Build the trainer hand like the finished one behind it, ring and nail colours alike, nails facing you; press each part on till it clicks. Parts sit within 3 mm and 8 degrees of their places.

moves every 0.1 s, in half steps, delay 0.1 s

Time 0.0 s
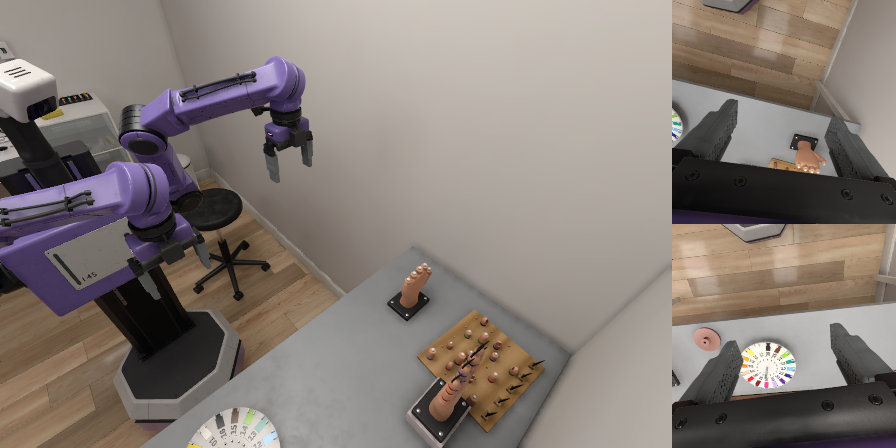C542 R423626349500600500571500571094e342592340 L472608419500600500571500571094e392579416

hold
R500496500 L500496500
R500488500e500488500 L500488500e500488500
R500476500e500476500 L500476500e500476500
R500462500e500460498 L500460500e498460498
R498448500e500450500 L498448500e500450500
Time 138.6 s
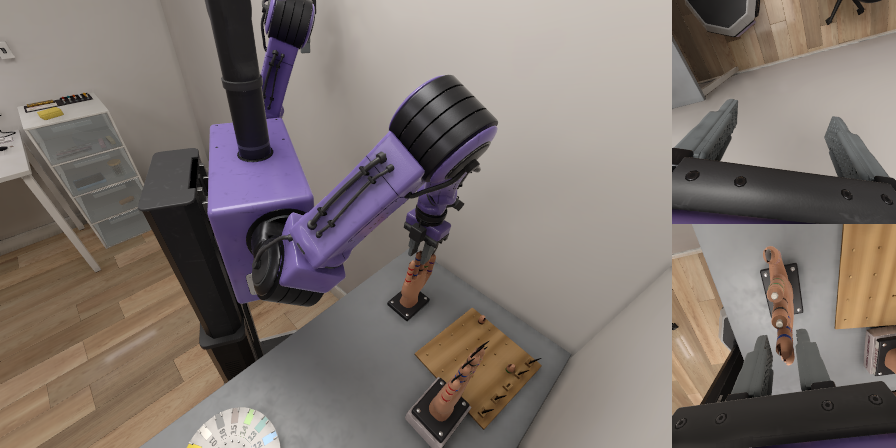C542 R554651387500600500565500424028e528539331 L474559520500600500473500596094e476529440

R500460500500502500500
R507438497500520500500
R513430495500546500500
R531444491500578500500e468478497
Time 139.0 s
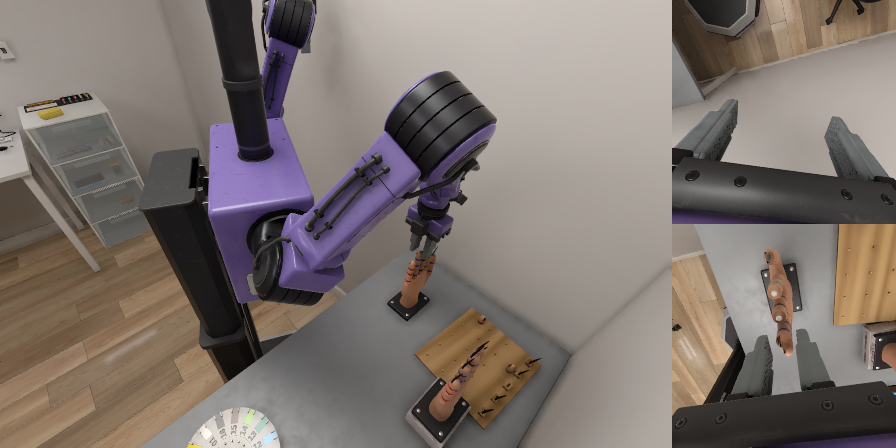C542 R555645386500600500562500421028e526538329 L474559520500600500473500596094e476529440

R548470486500604500500e484490509
R566504480500618500500e507506516
R577528479500626500500
R584550474500628500500
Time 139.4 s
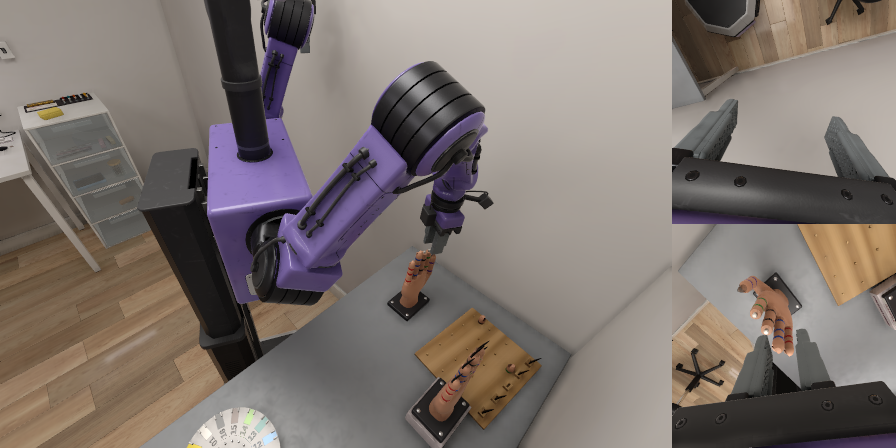C542 R562640384500600500513500401028e523535329 L474559520500600500473500596094e476529440

R586562473500628500500e545536535
R589574471500628500500e554546535
R590580473500628500500e562558524
R591590471498628500500e565570523
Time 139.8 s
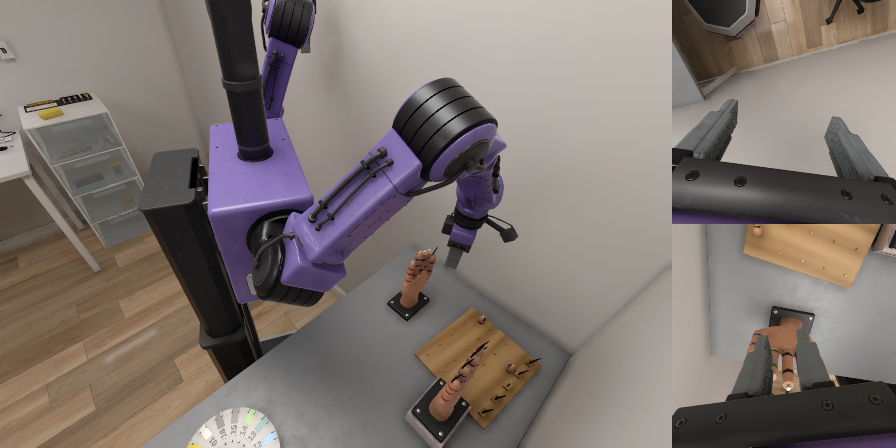C542 R575650380499600500446500416028e529540333 L474559520500600500473500596094e476529440

R591596471498628500500e568580516
R589602471498628498500e567588513
R588604473500628498500e565594511
R584608472500630498500e562602508
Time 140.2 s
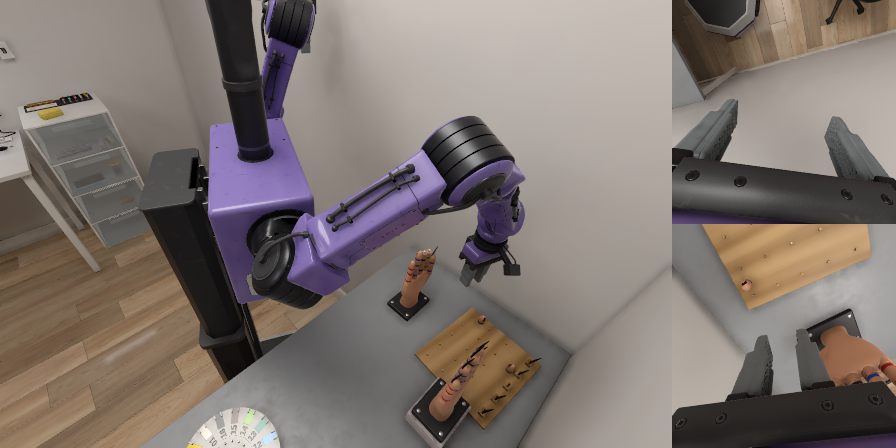C542 R589665376499600500405499470028e540552337 L474559520500600500473500596094e476529440

R582610474500628498500e554606514
R569604477498620498500e542600522
R557596482498606498500
R540578489500586498500
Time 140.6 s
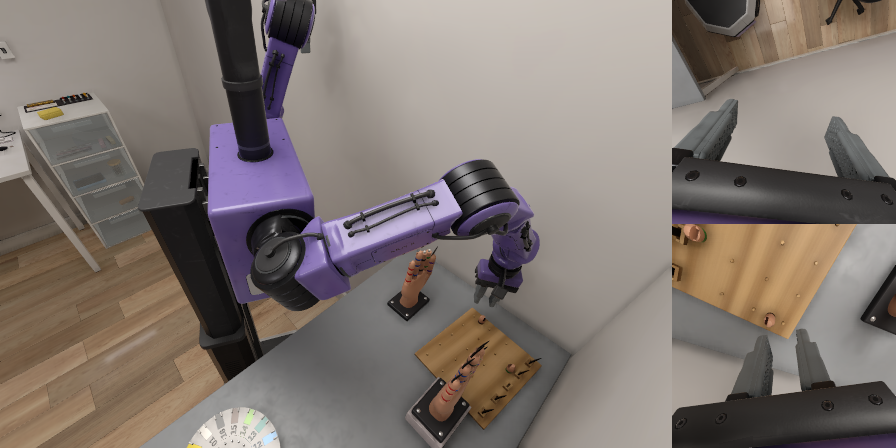C542 R602681372499600500407499537028e549568339 L474559520500600500473500596094e476529440

R524560495500568498500
R511538496500544498500
hold
hold
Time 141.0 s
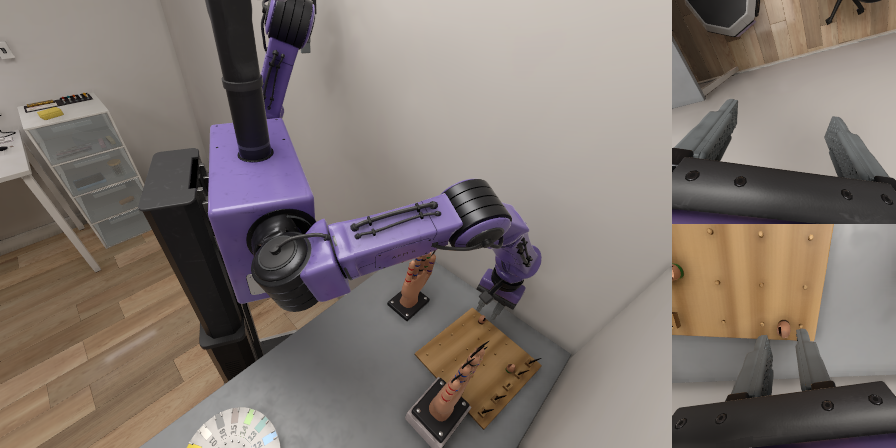C542 R606691371500600500426500568028e551579342 L474559520500600500473500596094e476529440

hold
hold
R502520500500500500500
R502538500500502500500
R500554502
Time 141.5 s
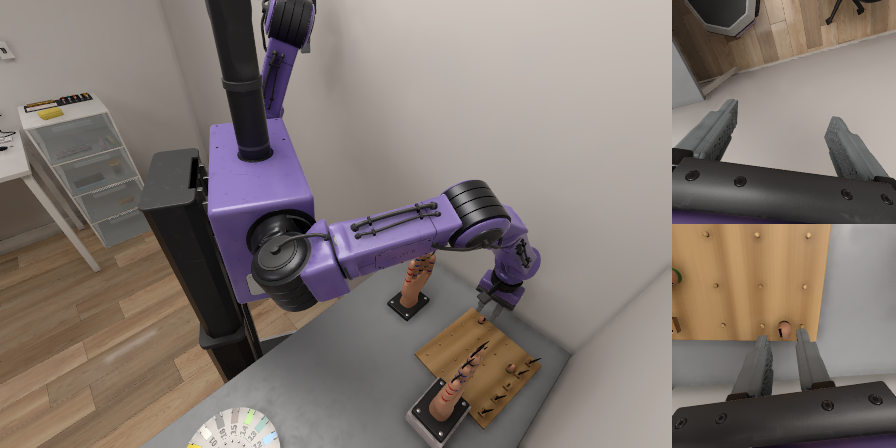C542 R606691371500600500428500569028e551579342 L474559520500600500473500596094e476529440

R500556502
R500544502
R500528500
R500514500
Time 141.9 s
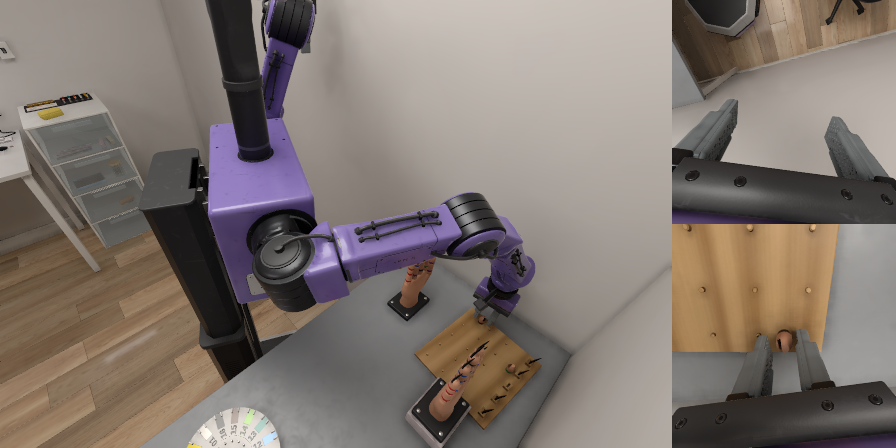C542 R606700371500600500428500570028e553586343 L474559520500600500473500596094e476529440

hold
hold
R500500500500500500472
hold
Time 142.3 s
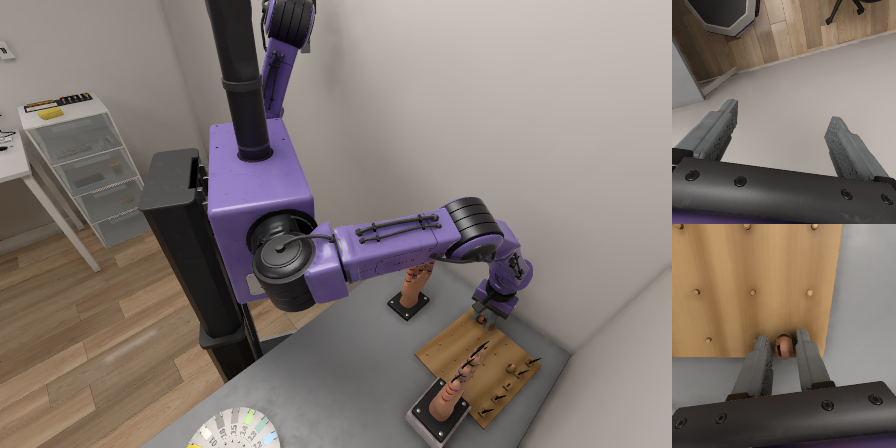C542 R606702371500600500428500570028e553588343 L474559520500600500473500596094e476529440

hold
hold
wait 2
R500482500500492500500
R498462502500482500500
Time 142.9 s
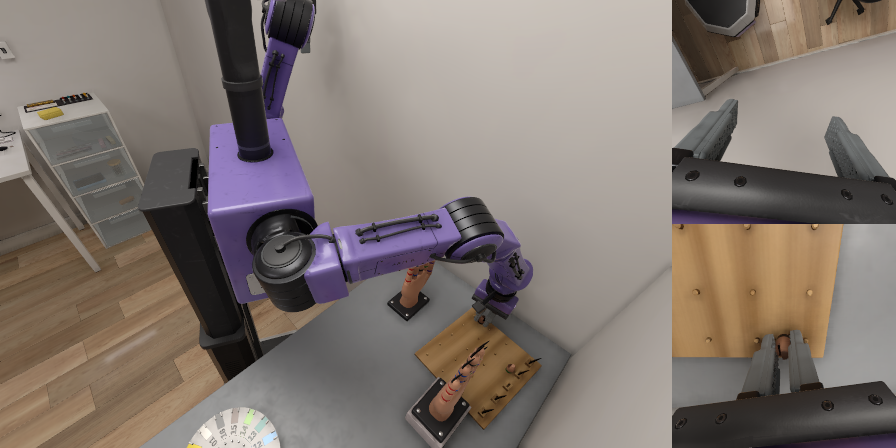C542 R606702371500600500428500570016e553588343 L474559520500600500473500596094e476529440

R488438506500458500500
R475422509500432500500
R458406515500404500500
R444392522500386502500e474398471
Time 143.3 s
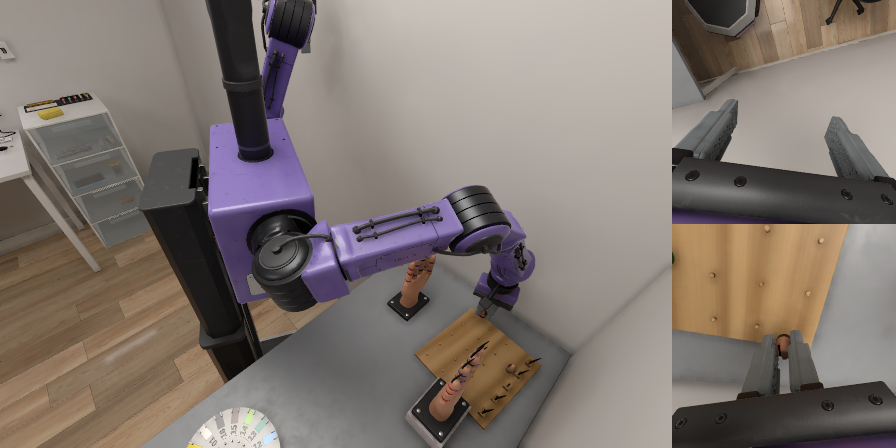C542 R604693372500600500414500551016e552581342 L474559520500600500473500596094e476529440

R430384527500376502500e466394470
R423382530500372502500e458396468
R419384533500370502500
R416384534500368502500
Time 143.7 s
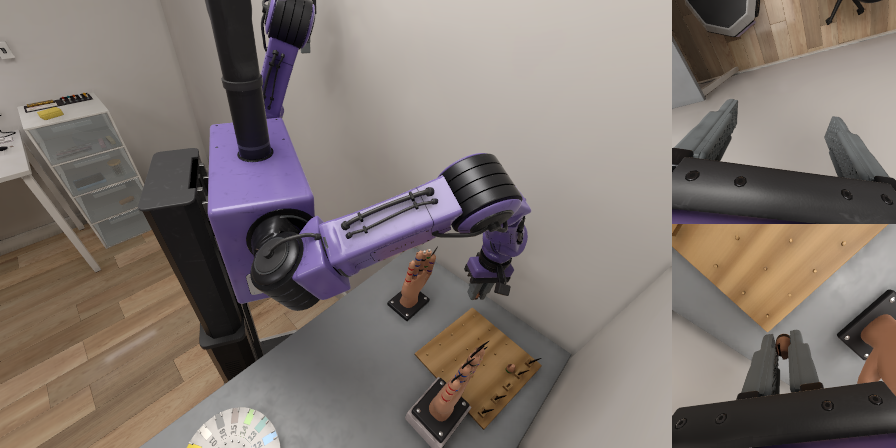C542 R594675376500600500401500488016e547565337 L474559520500600500473500596094e476529440

R416388534500368502500
R417392532500368502500
R417396532500370502500e456442459
R416402534500370502500e457450462
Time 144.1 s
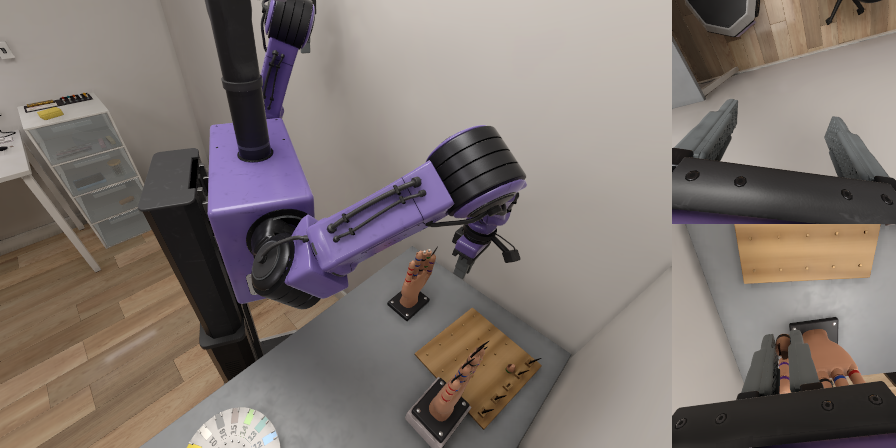C542 R581657381500600500433500426016e540552330 L474559520500600500473500596094e476529440

R416408534500370500500e460458466
R419416533500368500500e467468466
R423430530500370502500e474476469
R433444526500376502500e483486476
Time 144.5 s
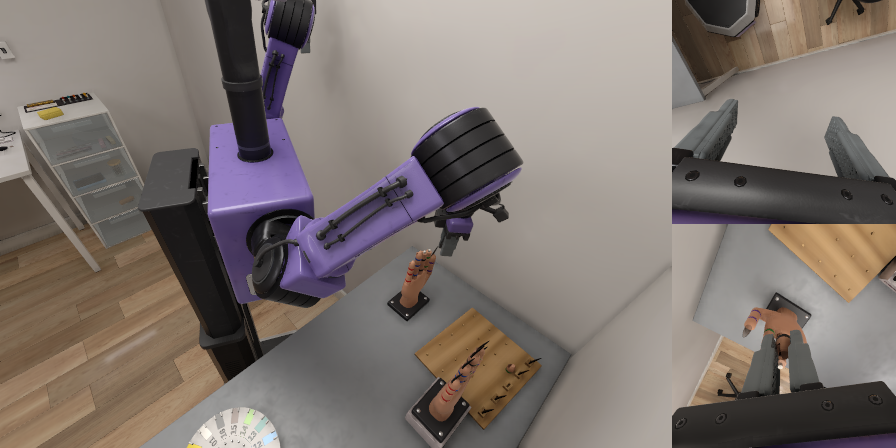C542 R568643386501600500497500400016e534545324 L474559520500600500473500596094e476529440

R446468521500390502500e493496484
R462486516500406502500
R477506509500432500500
R487518505500456500500
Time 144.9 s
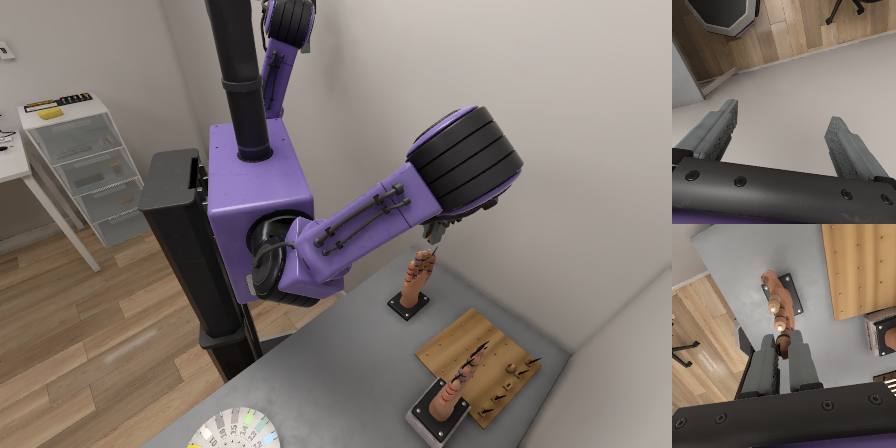C542 R560638390500600500554500416016e532543321 L474559520500600500473500596094e476529440

R493518503502478500500
R498512502
hold
hold
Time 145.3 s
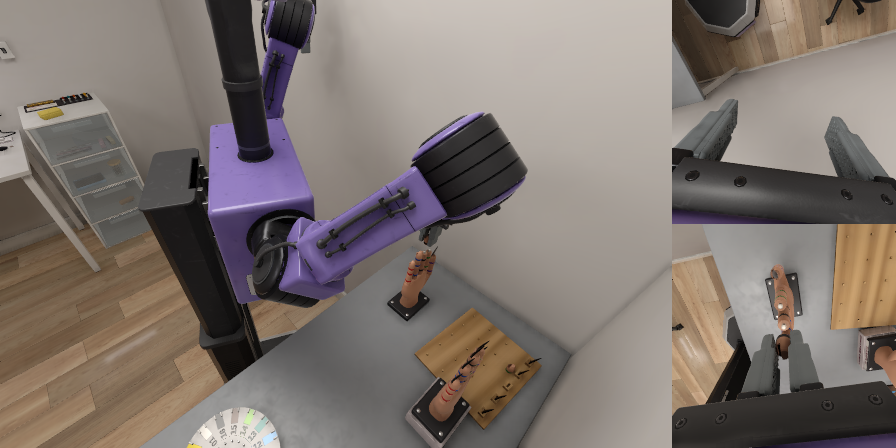C542 R558640390500600500565500424016e533545321 L474559520500600500473500596094e476529440

hold
R502516500
R504532501
R502540500
R502536500
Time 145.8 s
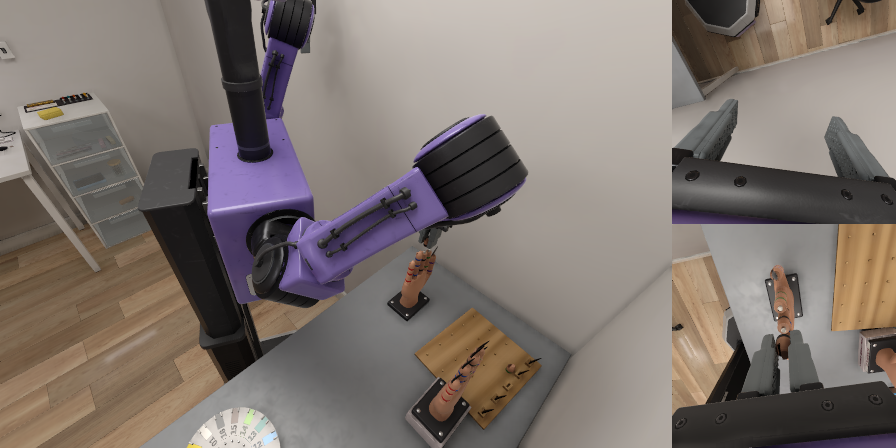C542 R559643390500600500565500424016e534545322 L474559520500600500473500596094e476529440

R500528500
R500524500
R498520498
R498518498
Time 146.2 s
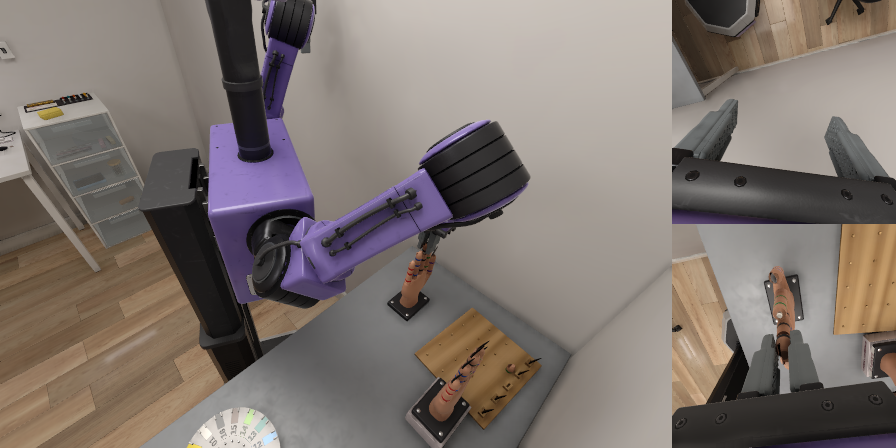C542 R559648390500600500565500424016e536547323 L474559520500600500473500596094e476529440

hold
hold
hold
hold
R501516496
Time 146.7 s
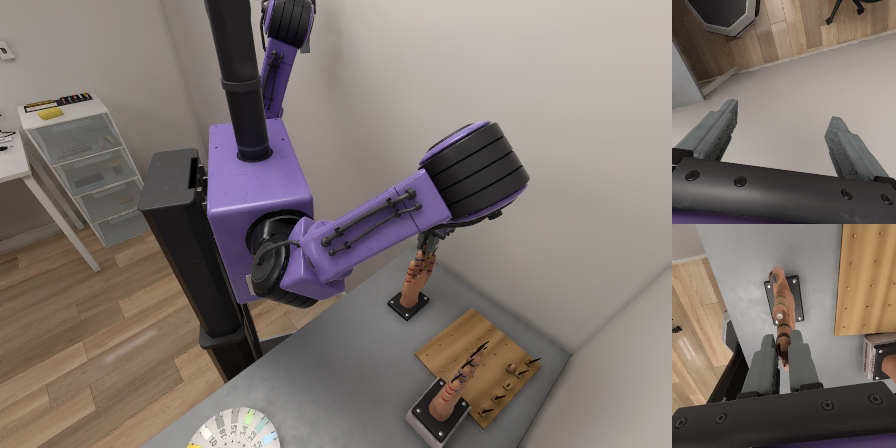C542 R559648390500600501565500424016e536548323 L474559520500600500473500596094e476529440

R499524496
R499528496
R497528493
R499524494498500502500
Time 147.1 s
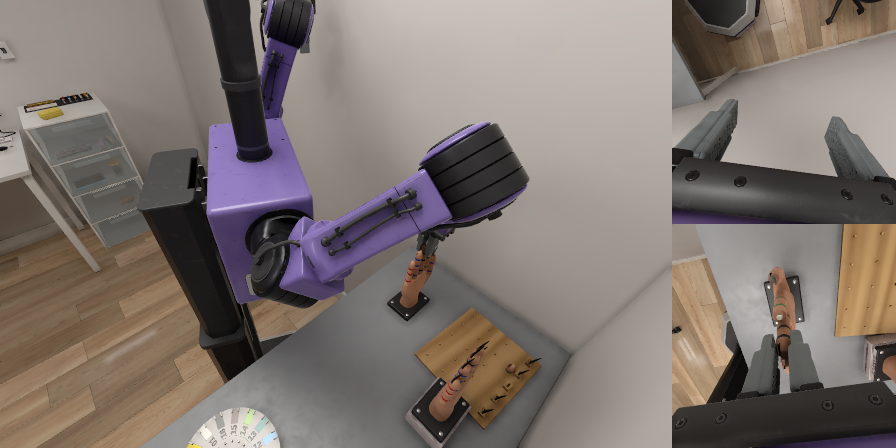C542 R559649390501600501565500424016e537548323 L474559520500600500473500596094e476529440

hold
R498514498
R500506500
R500500500
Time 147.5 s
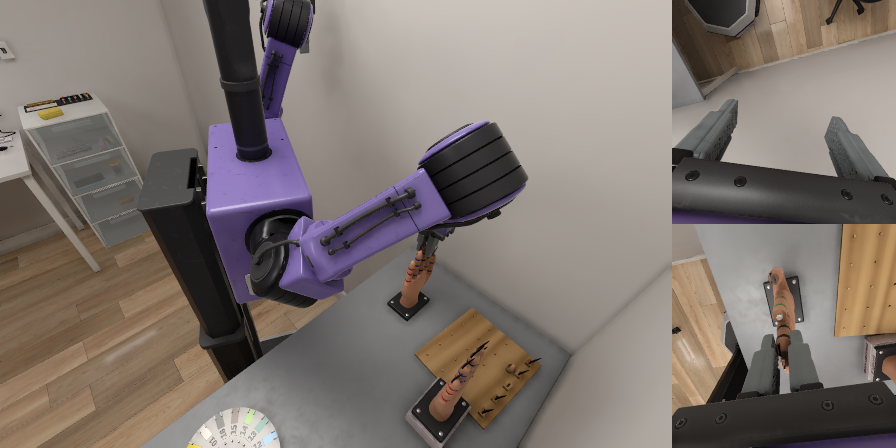C542 R559649390501600500565500424016e537548323 L474559520500600500473500596094e476529440

R500498500
R500496500
hold
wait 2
R500500500
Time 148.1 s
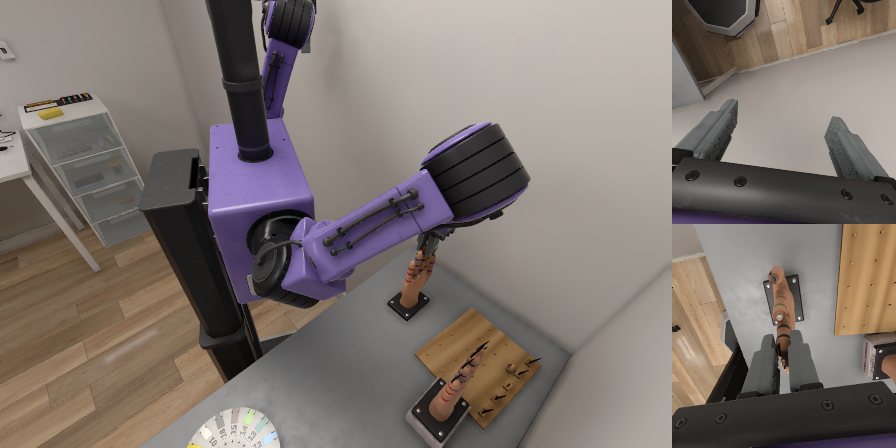C542 R559649390500600500565500424016e537548324 L474559520500600500473500596094e475529440

hold
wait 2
R500500500500500500513
hold
hold
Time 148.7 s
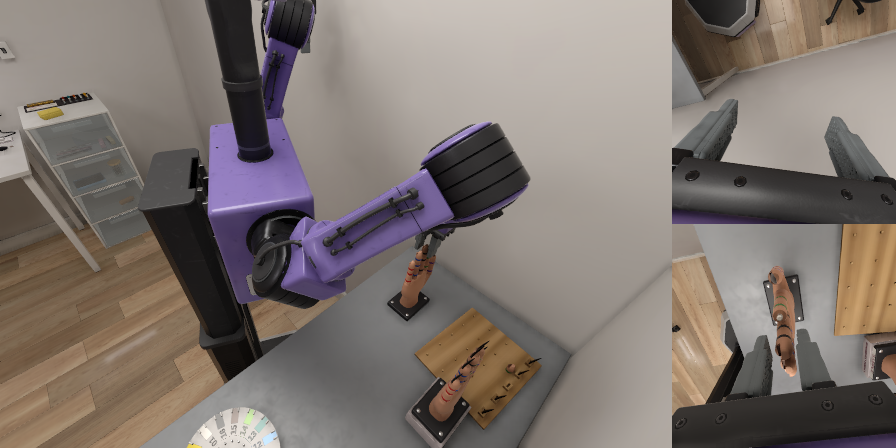C542 R559649390500600500565500424029e537548324 L474559520500600500473500596094e476529440

hold
R498492500
R500472500
R505448495
R519430482500498500500
R538434459500498500495
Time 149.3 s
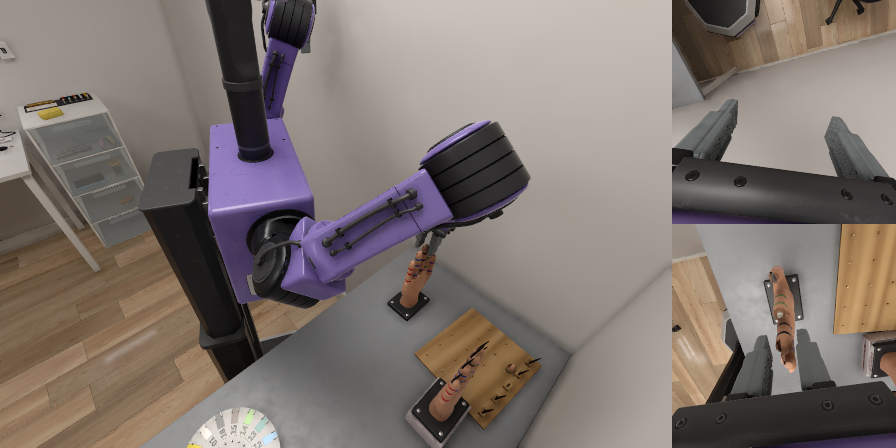C542 R559646390500600500565500424029e536547323 L474559520500600500473500596094e476529440

R565466431500496500500
R589508407
R602546394500496500500
R605568393e522544456
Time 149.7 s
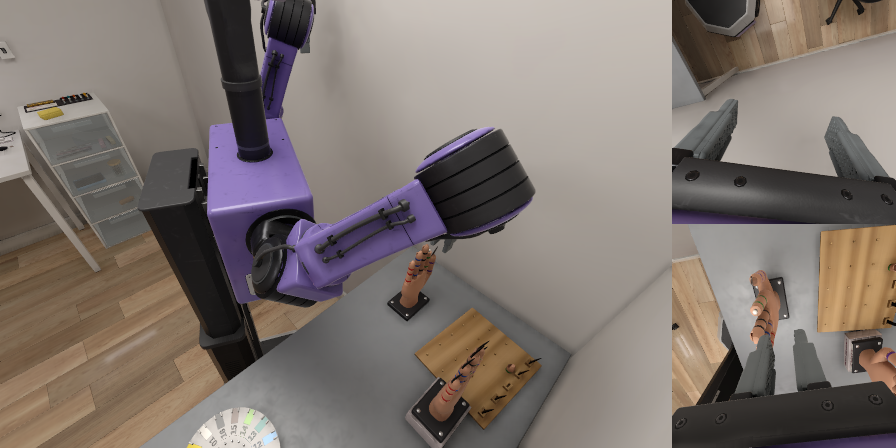C542 R567639382500600500566500425024e534547314 L474559520500600500473500596094e476529440

R602580394e526548465
R597586397498498500500
R595592399498496500500
R593596400
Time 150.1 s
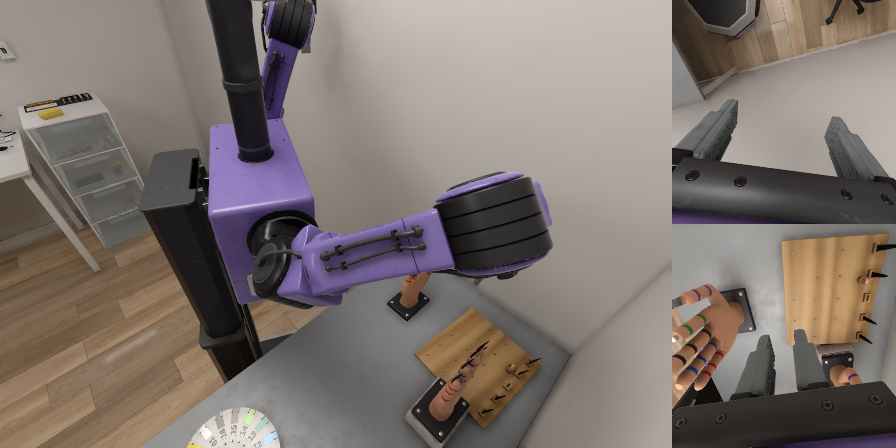C542 R583650366500600500567501426024e538554308 L474559520500600500473500596094e475529440

R592602402
R591606406500498498500
R588610409500496498500
R580612418
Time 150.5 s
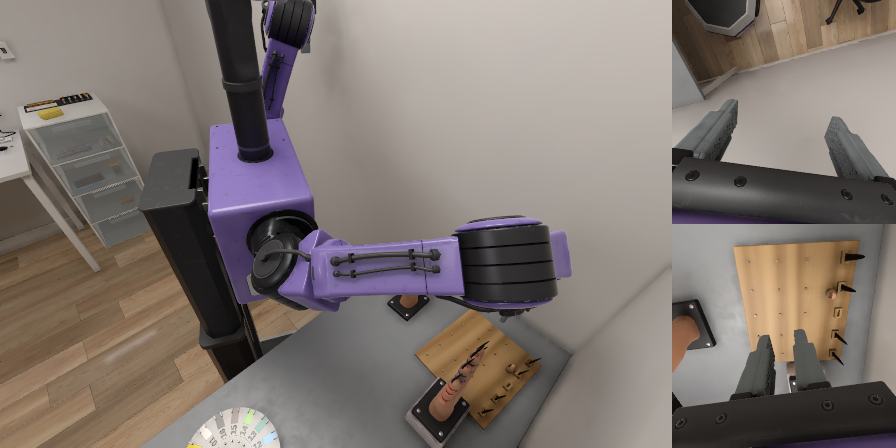C542 R597665350499600500568501427024e544565305 L474559520500600500473500596094e475529440

R567608429
R553600447
R532584466
R518564486500498498500
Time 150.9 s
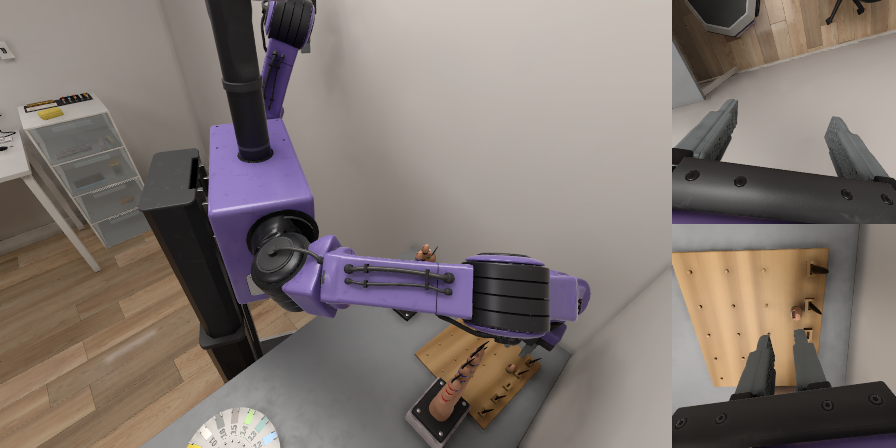C542 R609682338499600500569501428024e549579305 L474559520500600500473500596094e475529440

R507538495
R502518500
hold
hold
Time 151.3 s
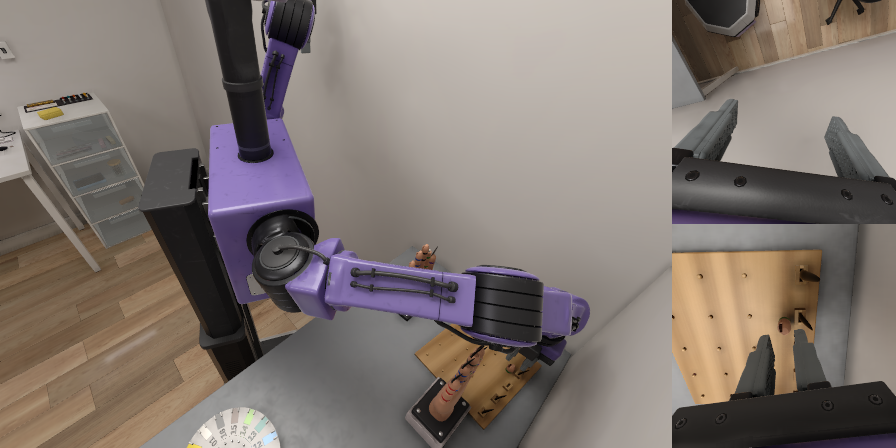C542 R611690336499600500570500429024e550586306 L474559520500600500473500596094e475529440

R500520502500498500500
R501540504500496500500
R501554504
R501556504
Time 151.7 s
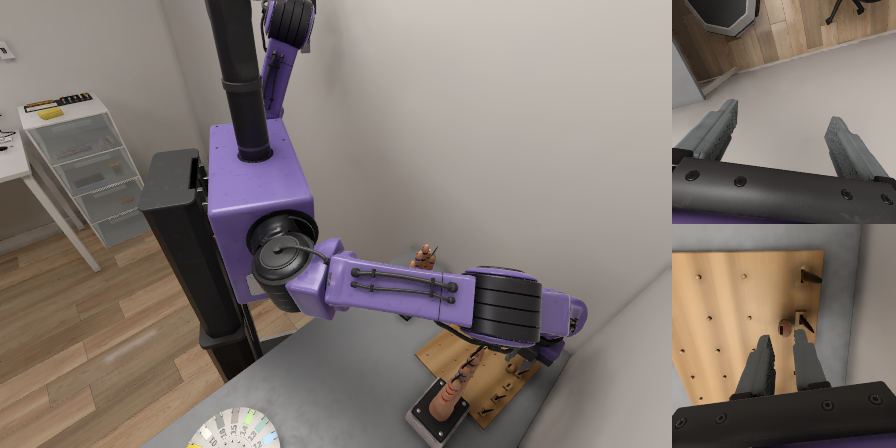C542 R611692336500600500571500429024e551587307 L474559520500600500473500596094e475529440

R500542500
R500530500
hold
hold
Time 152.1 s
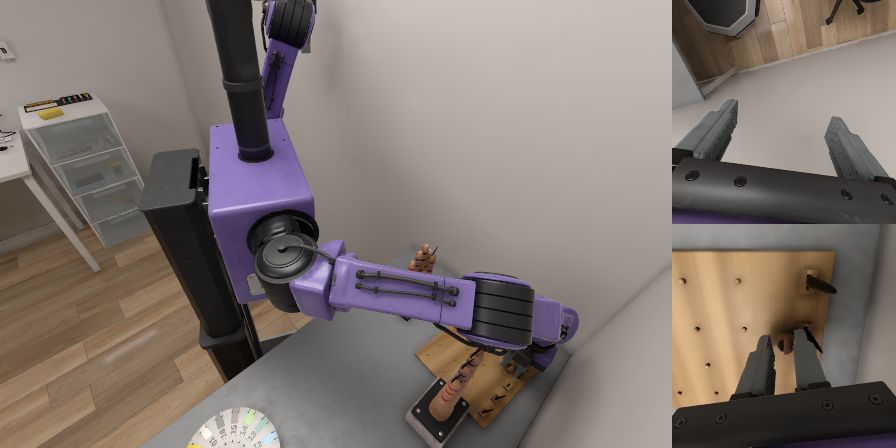C542 R611700337500600500571500430023e552593309 L474559520500600500473500596094e475529440

hold
R500500500500498498476
hold
hold
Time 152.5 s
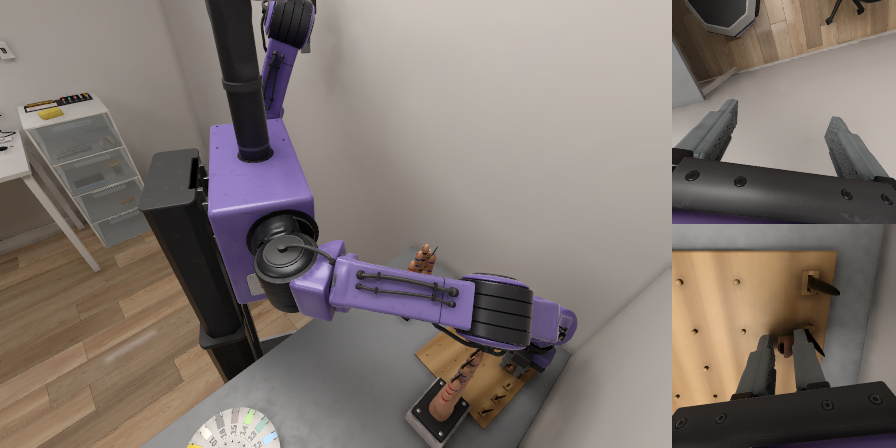C542 R611701337500600500571500430016e552593309 L474559520500600500473500596094e475529440

R500500500500500500500
hold
hold
hold
R497482505e499478504
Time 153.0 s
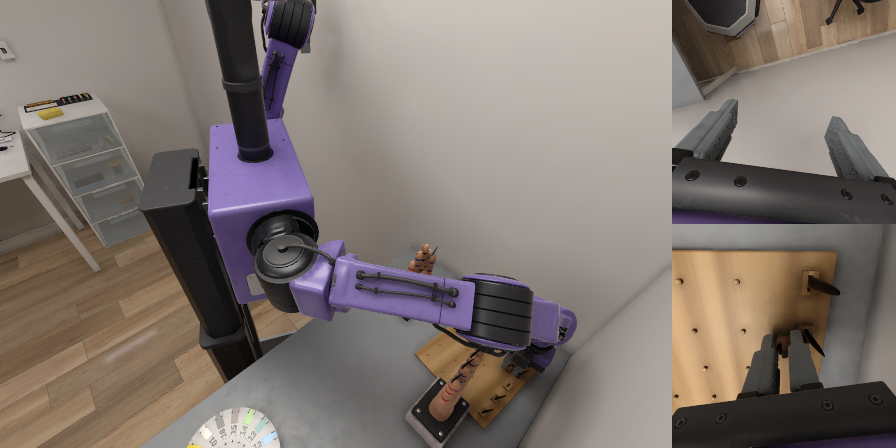C542 R611701337500600500572500430016e552593309 L474559520500600500473500596094e475529440

R495462513e498468500
R484436533e496444501
R473420553
R458404575500498502500
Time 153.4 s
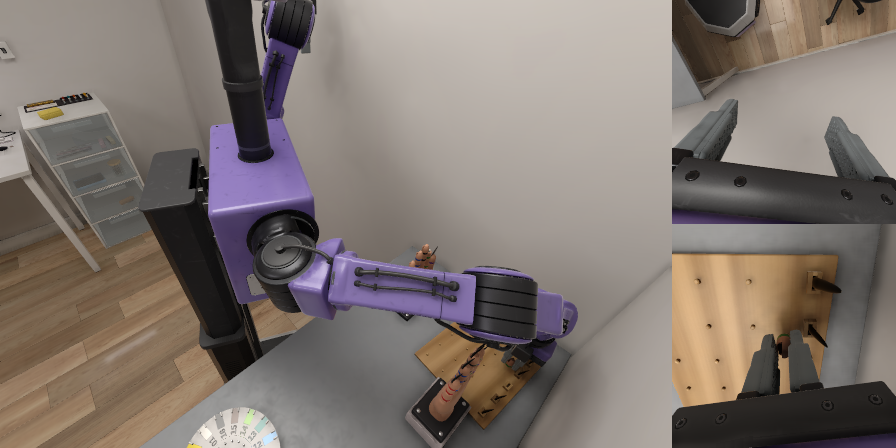C542 R610695339500600500572500430016e552589309 L474559520500600500473500596094e476529440

R445394588
R434388594500496502500
R427386594
R423386595500496500500
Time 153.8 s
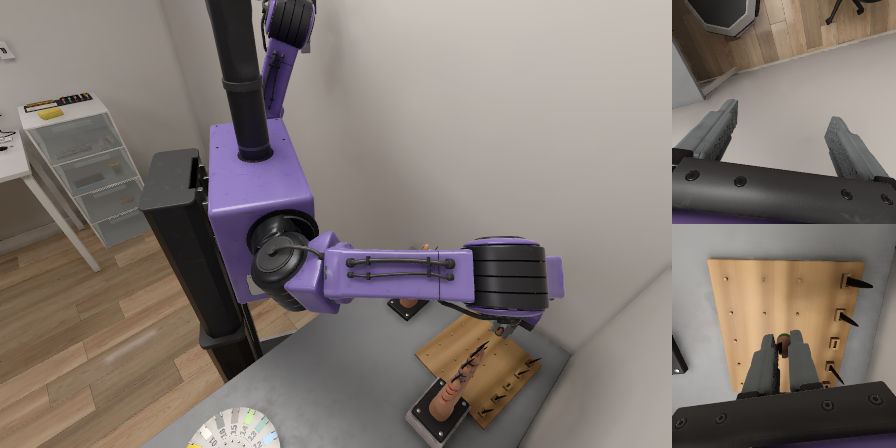C542 R602679353500600500573500431016e549576310 L474559520500600500473500596094e476529440

R419388594
R415390593500496502500e465420527
R413392595500496502500
R411394594500496502500
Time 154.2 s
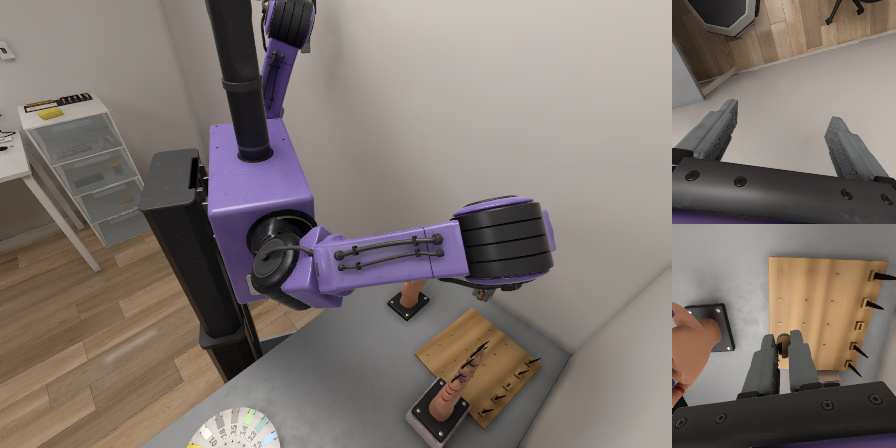C542 R590661367501600500574500433016e545563312 L474559520500600500473500596094e476529440

R406396596500496502500
R404404595500496502500
R405414593500494502500
R411438586
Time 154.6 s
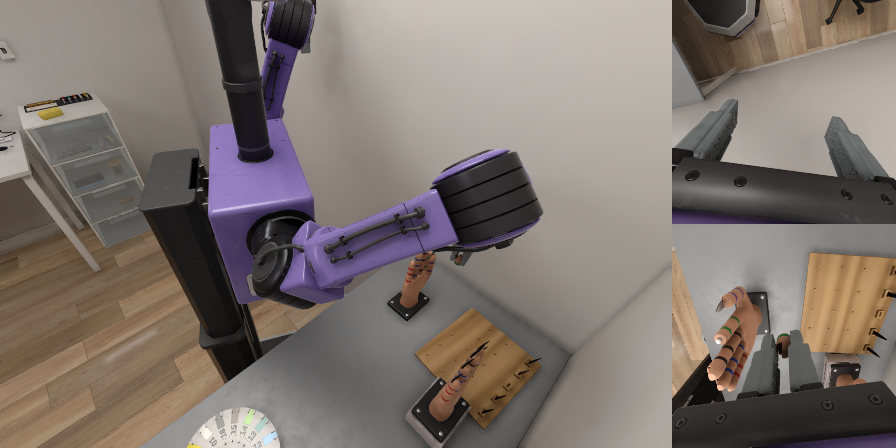C542 R575645382500600500575500434016e539552317 L474559520500600500473500596094e475529440

R423464575500494500500
R447496552
R471516528
R488522509
